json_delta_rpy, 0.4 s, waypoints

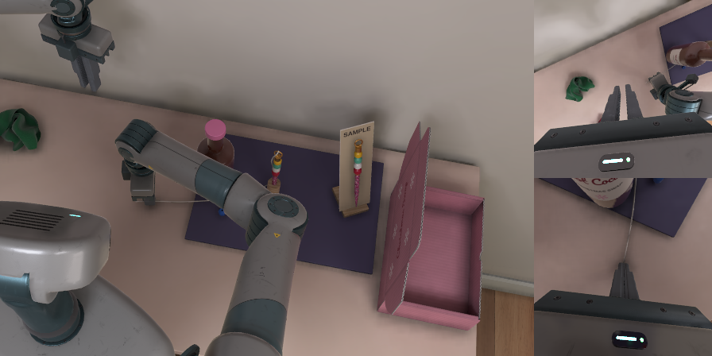R 448 233 20, 0 0 -100, -81 -59 0, 0. L 493 390 304, 1 0 -100, 18 -98 0, 13. Base. Camera -25 -303 1411, 43 22 -88, 55 -83 7

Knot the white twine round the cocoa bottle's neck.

{"right": {"position": {"x": 21.3, "y": -28.2, "z": 143.1}, "rotation": {"roll": 2.8, "pitch": -0.5, "yaw": 12.6}}, "left": {"position": {"x": -0.2, "y": -0.3, "z": 0.4}}, "base": {"forward": -0.1, "left": 0.2, "turn_left": 0.0}}
